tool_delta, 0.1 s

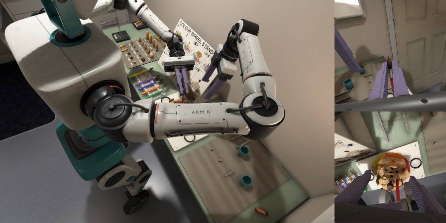R 178 550 517, -26 97 0, -1 0 -100, 90. L 80 545 484, 13 21 -97, -99 0 -13, 10. Base. Camera 787, 2 82 58, 100 -2 0

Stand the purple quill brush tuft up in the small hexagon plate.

R500500500 L478500505500500500490 B500500500
